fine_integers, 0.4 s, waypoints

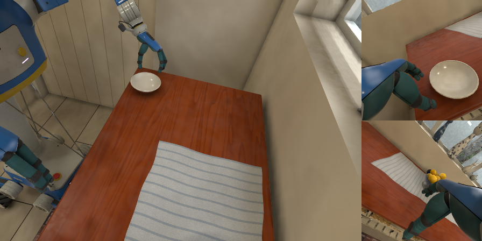R 479 -320 217, 0 0 -100, 100 0 0, 96, tips 15 -12 123, 21 106 124, 4 106 125. L 474 294 43, 6 -34 -94, -98 -20 0, 67, tips 15 -5 125, 21 -88 126, 4 -88 125. Base. Camera 764 -429 591, -11 67 -74, 94 30 13
47860,-32007,21665,22207,22190,10,9600,1502,-1202,12307,2122,10564,12425,404,10632,12533,47367,29433,4260,22338,-18310,3936,6746,1529,-549,12488,2109,-8800,12563,420,-8789,12534,0,0,0

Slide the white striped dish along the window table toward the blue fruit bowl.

47912,-31979,21652,22209,22196,1,9600,1500,-1198,12309,2123,10560,12426,403,10630,12534,48125,25757,2510,22336,-18304,3936,6790,1544,-522,12486,2103,-8848,12583,421,-8860,12536,21,-12,3
